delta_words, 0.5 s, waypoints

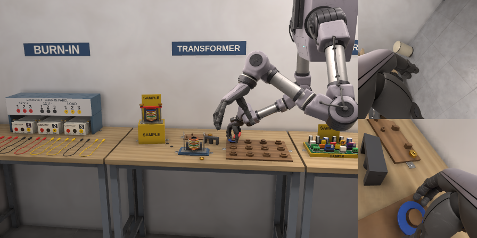R 312 664 2003, 0 100 0, -38 0 93, 63, tips 15 7 125, 24 86 126, 5 84 125, -11 40 66, -27 38 59. L 189 335 1173, 12 95 -30, 98 -16 -12, 96, tips 15 12 123, 26 -105 124, 5 -106 125, -16 -106 122, -40 -102 103. Base. Camera 686, 0 26 97, 100 2 0

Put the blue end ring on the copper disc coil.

R down 2 away 1 close 12t500507499i500494499m500495500r500500498l500500498 L right 0 B500500500
